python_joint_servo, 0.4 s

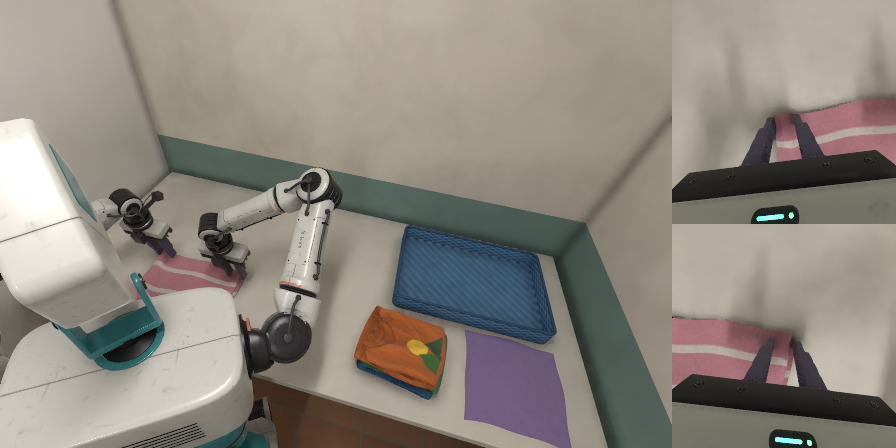R joints 122 29 -128 117 -84 65 112, 432 -162 31, 17 -12 -98, -55 -84 1, 37. L joints 100 15 -107 73 -81 68 22, 583 46 31, 17 -12 -98, -55 -84 0, 36. Torso joints 242. Base. Camera -267 -194 887, 67 -28 -69, -32 -94 7
right.servo_j([2.137, 0.508, -2.232, 2.034, -1.469, 1.136, 1.954])
right.gripper.move(0.037)
left.servo_j([1.748, 0.270, -1.868, 1.266, -1.407, 1.191, 0.390])
left.gripper.move(0.036)
torso.move(0.242)
base.move(0.000, 0.000, 0.000)

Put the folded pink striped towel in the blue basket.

right.servo_j([2.141, 0.518, -2.236, 2.045, -1.473, 1.137, 1.954])
right.gripper.move(0.036)
left.servo_j([1.746, 0.274, -1.867, 1.261, -1.406, 1.192, 0.380])
